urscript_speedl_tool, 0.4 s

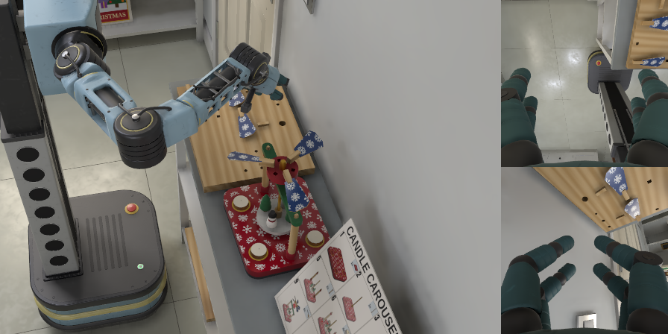R 88 1203 1287, 25 81 53, -91 1 42, 21, tips 19 -19 131, 19 18 131, -19 18 131, -19 -19 131. L -112 1155 1722, 0 100 0, 23 0 -97, 112, tips 19 66 131, 19 -66 131, -19 -66 131, -19 66 131. Base. Camera 1475, 3 76 65, 100 -4 0

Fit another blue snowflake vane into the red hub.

speedl(in_tool([-0.127, 0.170, 0.170, -0.37, -0.06, -0.48]), a=5) # right
rq_move(208) # right
set_thumb([0.000, 0.000, 0.000]) # right
set_index([0.000, 0.000, 0.000]) # right
set_middle([0.000, 0.000, 0.000]) # right
set_ring([0.000, 0.000, 0.000]) # right
speedl(in_tool([0.000, -0.001, 0.000, 0.00, 0.00, 0.00]), a=5) # left
rq_move(0) # left
set_thumb([0.000, 0.000, 0.000]) # left
set_index([0.000, 0.000, 0.000]) # left
set_middle([0.000, 0.000, 0.000]) # left
set_ring([0.000, 0.000, 0.000]) # left
set_base([0.000, 0.000, 0.000])
